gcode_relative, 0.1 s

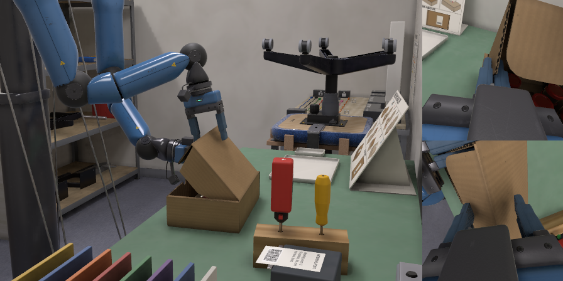R 490 -10 196, 22 0 -98, 98 0 22, 67. L 490 74 121, 100 3 -6, 3 -100 4, 6. Base. Camera 892 -1296 486, -29 93 -22, 95 30 0

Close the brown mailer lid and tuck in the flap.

T1 G91 G1 X-1.8 Y-0.3 Z-0.1 A0.0 B0.0 C0.0 S38.7
T2 G91 G1 X0.2 Y0.4 Z-0.3 A0.0 B0.0 C0.0 S0.0
